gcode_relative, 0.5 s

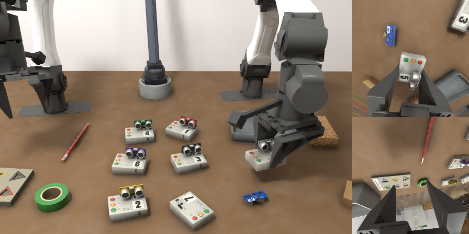R 295 -309 120, 37 7 -93, 4 100 9, 75. L 454 178 55, 1 3 -100, -98 -18 -1, 49. Camera 1000 -105 480, -86 15 -49, 17 99 0

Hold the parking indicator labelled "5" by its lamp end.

T2 G91 G1 X-3.0 Y-0.6 Z1.2 A0.1 B0.6 C-0.4 S39.4
